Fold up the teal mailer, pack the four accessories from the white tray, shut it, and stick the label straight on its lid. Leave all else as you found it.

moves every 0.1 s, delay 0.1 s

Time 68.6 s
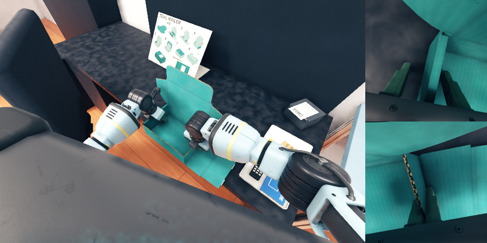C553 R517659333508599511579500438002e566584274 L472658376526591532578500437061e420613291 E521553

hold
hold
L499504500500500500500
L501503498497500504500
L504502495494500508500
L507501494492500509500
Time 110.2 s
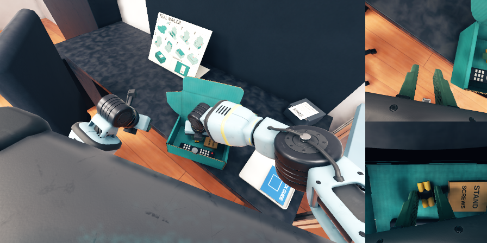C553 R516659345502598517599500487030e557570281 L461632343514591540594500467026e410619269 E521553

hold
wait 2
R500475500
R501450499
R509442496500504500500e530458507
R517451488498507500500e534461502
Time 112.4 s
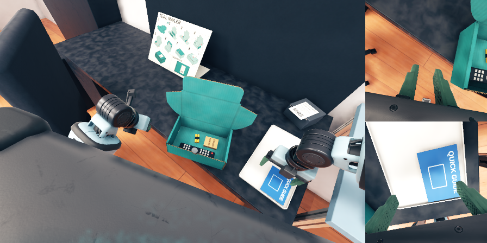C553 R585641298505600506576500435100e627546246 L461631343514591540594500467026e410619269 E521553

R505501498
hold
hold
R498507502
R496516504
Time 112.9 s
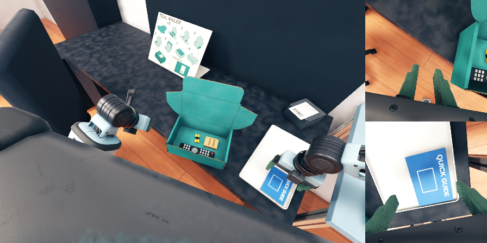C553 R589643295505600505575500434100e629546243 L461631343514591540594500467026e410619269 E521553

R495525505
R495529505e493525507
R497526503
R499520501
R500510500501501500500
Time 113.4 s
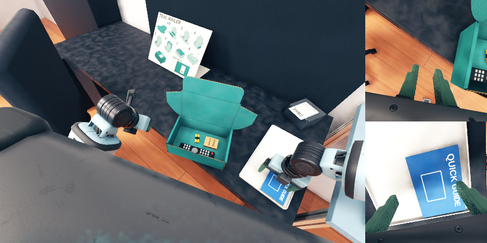C553 R587655297505600505575500434100e625556247 L461631343514591540594500467026e410619269 E521553

hold
R500500500500500500500
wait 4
R500501500
hold
R500501500
R499501501
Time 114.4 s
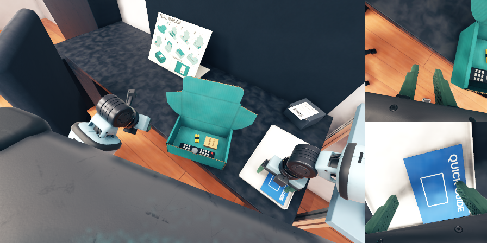C553 R587658297505600505575500433100e625558247 L461631343514591540594500467026e410619269 E521553

R498501502
R497501502
R497501503
R497501503
R497501503
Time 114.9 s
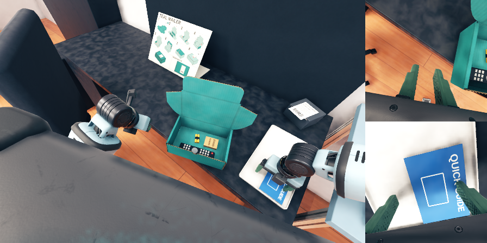C553 R586658298505600505575500433100e624558248 L461631343514591540594500467026e410619269 E521553

R497501503
R497501503
hold
hold
hold
R500495500500500500504
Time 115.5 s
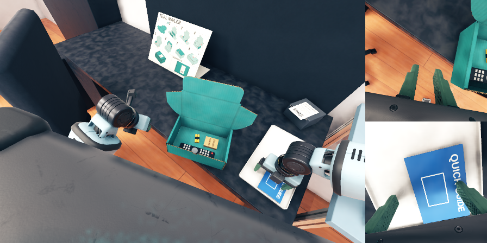C553 R585658299505600505574499433100e623558249 L461631343514591540594500467026e410619269 E521553

R500488500501500501500
R504482497
R508480493
R509483492
R507489493
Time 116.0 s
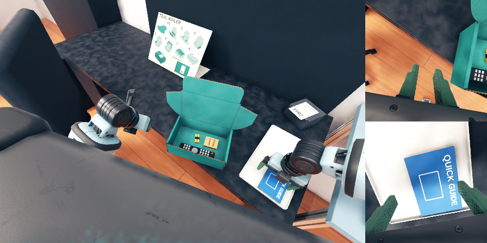C553 R586651298504600506575501433104e626554245 L461631343514591540594500467026e410619269 E521553

R504495496
hold
hold
R501506500
R502512499
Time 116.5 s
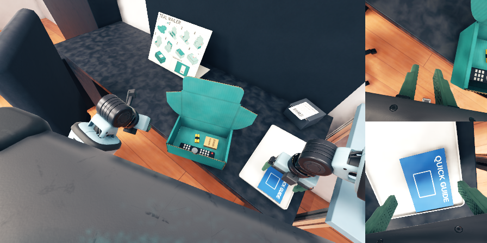C553 R588648296504600506575501433104e628553243 L461631343514591540594500467026e410619269 E521553

R501518498e497507504
R501522499
R500520500
R500514500
R500507500
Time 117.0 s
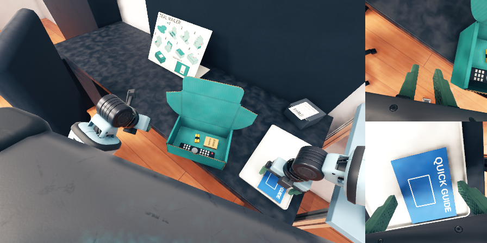C553 R589657295504600505574500433104e627557244 L461631343514591540594500467026e410619269 E521553

hold
hold
hold
R500500500500500500477
hold
hold
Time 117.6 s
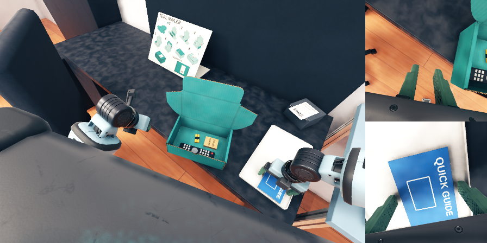C553 R589659295504600506574501433102e626558245 L461631343514591540594500467026e410619269 E521553

hold
hold
hold
R500493500
R500480500
R497465502500496500500e506479496
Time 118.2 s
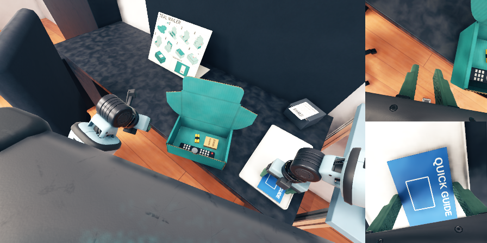C553 R589658295504600506574500433087e626558244 L461631343514591540594500467026e410619269 E521553

R492453503500489500500e505472497
R481454508500478500500e499474505
R466467515499465500500e489481520
R454481519499457500500e480489532
R450488521500455500500e475493535
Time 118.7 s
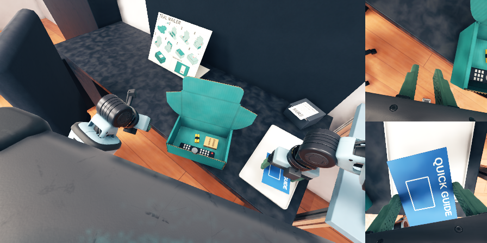C553 R580637299502600507592501462087e626546247 L461631343514591540594500467026e410619269 E521553

R449491521500455500500e471496535
R449493522500455500500e468498534
R451495524500455500500e465501533
R452498527501454500500e463504531
R454501530501454500500e460508529
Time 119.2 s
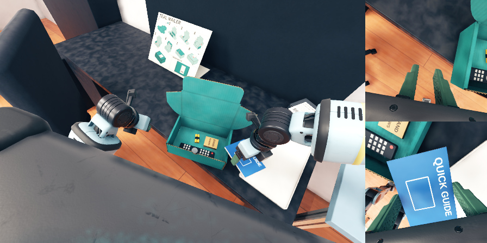C553 R553633311497600506589500545087e610544266 L461631343514591540594500467026e410619269 E521553

R455503532500454500500e457511526
R455504534500463500500e454514524
R454505535501477500500e449515522
R459504531501488500500
R468501525
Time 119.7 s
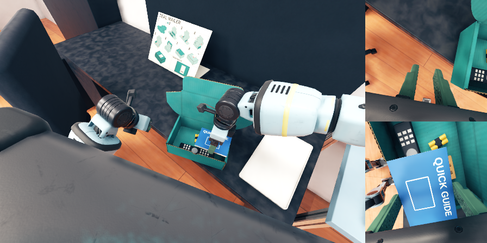C553 R527635328493600502537501593087e585551280 L461631343514591540594500467026e410619269 E521553

R480502515
R492501507
hold
hold
hold
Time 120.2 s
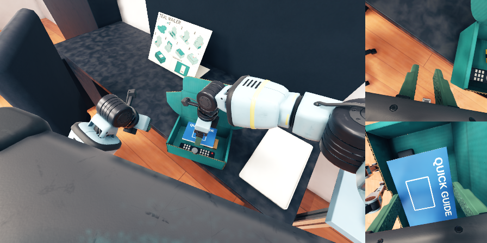C553 R517635336493600502534500594087e573554283 L461631343514591540594500467026e410619269 E521553

hold
R500509501
R500521501
R500533500500499500500
R500539500e487522498
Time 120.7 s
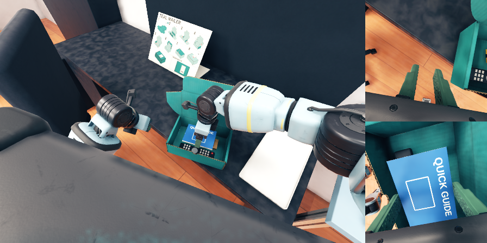C553 R517641336493600502534500594087e572557283 L461631343514591540594500467026e410619269 E521553

R500535499
R500525500
R500513500
R500504500500500499510
hold
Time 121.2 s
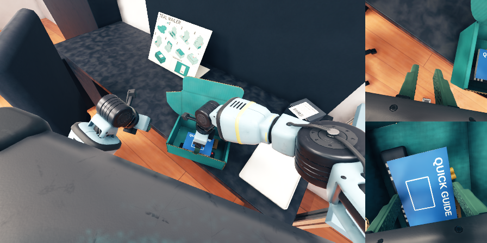C553 R517655336493600502533500594089e566567281 L461631343514591540594500467026e410619269 E521553

R500500500500500500500
hold
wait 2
R500487500 L504493505500509500518
R501473499 L509485510500520500500
R506461494 L514476516500532499500
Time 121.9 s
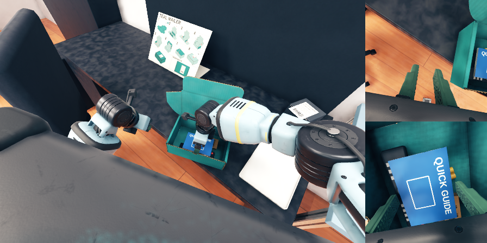C553 R517653336493600502533500594097e567566282 L462630344516591539592500462028e409618271 E521553

R513455486500500501500e533464500 L518470519500540499500
R524455481500500502500 L519466520500544499500
R532462477501500505460 L519467519500545499500e494465550
R538466483502500508460 L518469521500545498500e494457551
R542466492502500510460 L517471523501544498500e501454549
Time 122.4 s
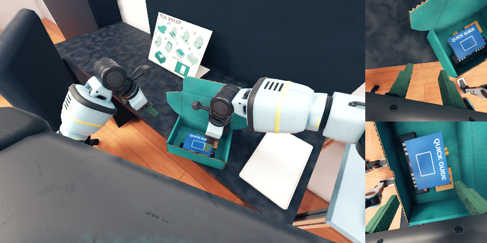C553 R527631328490599504533499594094e588549279 L471615354539590517543499410044e406605294 E521553

R542466499503500512465 L516480527501543498500e514458544
R541469500503500512500 L515490529500540499500e524461539
R542468502503500511500 L513496529500528499500e526469530
R543467504503500511500 L509501527501514499500e523480519
R541473514503500511500 L505504517501505500500
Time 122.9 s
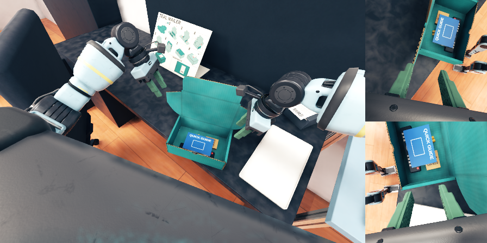C553 R550612327470595511533500594044e613543262 L479605368543589485471498404044e414583317 E521553

R537481527503501510500 L502501506
R526493531502501506500
R515500529501500502500
R506502519
R502502507
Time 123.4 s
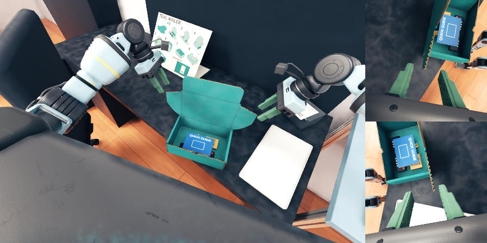C553 R566604339457589515533501594044e617546259 L480606373542589484467499406044e418581319 E521553

hold
hold
R495510502 L505511498
R490521504499500500500e492507508 L510521496
R488526505 L513525495
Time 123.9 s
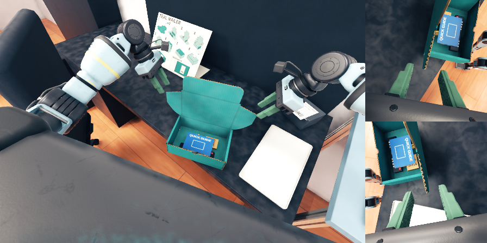C553 R566606342457589515533500594044e615548261 L481608373542589484467499405044e418581319 E521553

R489522505 L512522496
R491518503 L509518496
R493513502500500500497 L507513497499500500497
R497507502 L504507498
R499502501500500500497 L501503499500500500497
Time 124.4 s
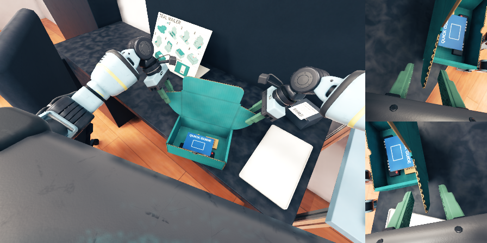C553 R561617343457589514533502594043e610553265 L487618370542589484467498406041e421586317 E521553

R500500500500500500497
L499500500500500500497
R500500500500500500497
L500500500500500500497
R500500500500500500497
